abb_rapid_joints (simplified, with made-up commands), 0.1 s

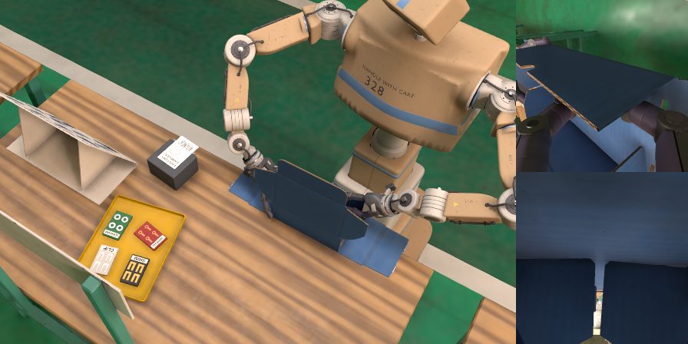R joints 85 38 -125 81 -14 35 -38, 415 -146 862, -6 75 -66, -100 -9 -1, 126, tips 0 -88 137, 0 84 139. L joints 75 38 -107 111 -22 -5 66, 344 35 891, 8 -74 -66, -8 66 -75, 10, tips 0 13 146, 0 -14 147. Torso joints 528. Base. Camera 1230 369 2333, -46 -36 -81, -61 79 0
T_ROB_R: MoveAbsJ [84.8,37.6,-125.3,81.0,-13.6,35.5,-37.6], v10, fine, tool0;
T_ROB_R: g_MoveTo 126.1;
T_ROB_R: Set_thumb [0.0,-88.0,136.8];
T_ROB_R: Set_index [0.0,83.8,139.0];
T_ROB_L: MoveAbsJ [75.2,38.4,-106.6,111.4,-22.1,-4.9,66.2], v10, fine, tool0;
T_ROB_L: g_MoveTo 10.3;
T_ROB_L: Set_thumb [0.0,12.7,145.9];
T_ROB_L: Set_index [0.0,-14.2,147.1];
Set_torso [528.2];
Set_base [0.0,0.0,0.0];

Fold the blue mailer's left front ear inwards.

T_ROB_R: MoveAbsJ [84.7,37.4,-125.2,80.7,-13.7,35.6,-37.2], v20, fine, tool0;
T_ROB_R: Set_thumb [0.0,-64.3,146.3];
T_ROB_R: Set_index [0.0,45.6,148.7];
T_ROB_L: MoveAbsJ [70.1,45.2,-105.5,113.7,-14.7,-8.5,64.2], v300, fine, tool0;
T_ROB_L: g_MoveTo 9.5;
T_ROB_L: Set_thumb [0.0,13.7,145.8];
T_ROB_L: Set_index [0.0,-13.0,147.1];
